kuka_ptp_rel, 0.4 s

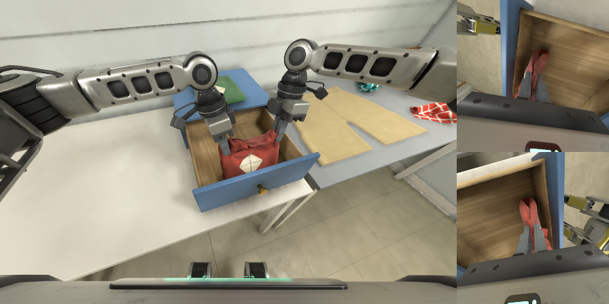R joints 92 35 -97 88 107 -90 -56, 443 -146 973, -26 8 -96, -92 -31 22, 7. L joints 82 24 -85 100 96 -83 4, 391 10 973, -15 -22 -96, 92 31 -22, 8. Torso joints 441. Base. Head 0 52. Camera 116 0 1307, 62 0 -78, 0 -100 0

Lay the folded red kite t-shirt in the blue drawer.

R: PTP_REL {A1 -3.63, A2 -9.95, A3 -0.96, A4 -18.84, A5 3.41, A6 -7.07, A7 -6.89}
R: GRIP(5.4)
L: PTP_REL {A1 -4.59, A2 -0.67, A3 1.72, A4 -11.83, A5 6.43, A6 -0.99, A7 -11.00}
L: GRIP(5.3)
